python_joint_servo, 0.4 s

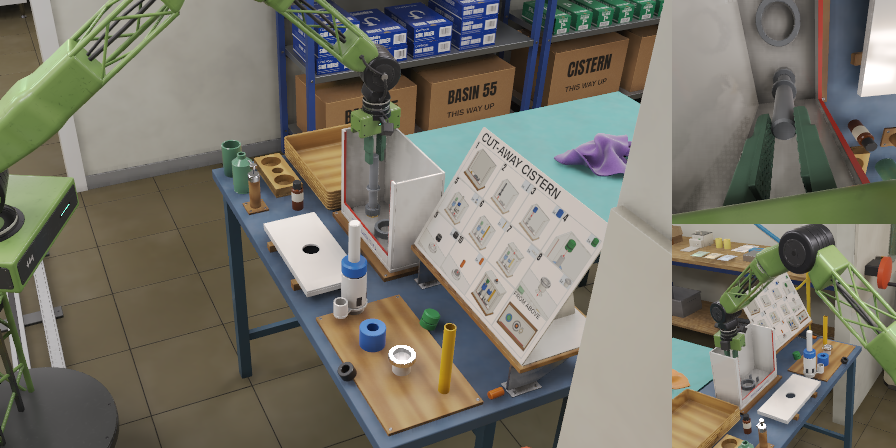R joints -20 46 87 0 47 73, 903 306 954, 0 0 -100, -80 -60 0, 21. Torso joints 648. Base. Camera 961 -1389 1908, -7 83 -56, 100 9 0
arm.servo_j([-0.348, 0.802, 1.517, 0.001, 0.823, 1.274])
arm.gripper.move(0.021)
torso.move(0.648)
base.move(0.000, 0.000, 0.000)

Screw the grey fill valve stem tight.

arm.servo_j([-0.350, 0.802, 1.517, 0.000, 0.822, 1.925])
arm.gripper.move(0.000)
